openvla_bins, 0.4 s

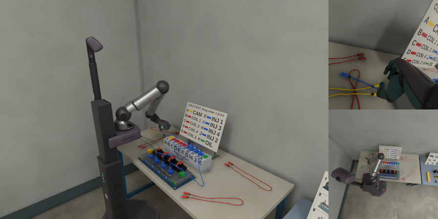R 8 192 1875, 13 87 49, 98 -17 5, 13, tips 17 27 106, 17 67 107, 7 43 74, -10 40 66, -22 39 59. Base. Camera 903, -4 -95 -32

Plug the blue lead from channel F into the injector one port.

128 144 173 167 107 140 35 128 128 128 128 128 128 128 128 128 128 128 128 128 128 128 128 128 128
